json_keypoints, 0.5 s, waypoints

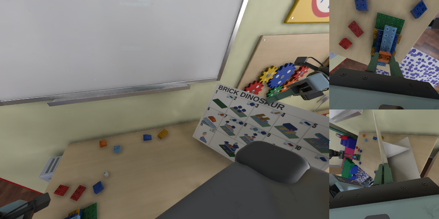R 288 -553 320, 43 59 -68, 32 -81 -49, 3. L 344 265 105, -1 -1 -100, -100 5 1, 30. Base. Camera 178 -40 564, 67 -36 -65, -47 -88 0
{"right": {"points": [236.9, -624.1, 402.1, 284.7, -544.0, 325.7, 292.1, -562.4, 314.5]}, "left": {"points": [344.8, 266.2, 224.7, 318.5, 266.5, 104.9, 368.9, 264.1, 104.5]}, "base": [0.0, 0.0, 0.000]}

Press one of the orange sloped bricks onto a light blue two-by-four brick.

{"right": {"points": [236.7, -624.7, 402.2, 284.9, -545.3, 325.5, 291.4, -561.4, 315.5]}, "left": {"points": [342.3, 264.3, 220.6, 332.9, 265.0, 100.6, 352.9, 264.1, 100.7]}}
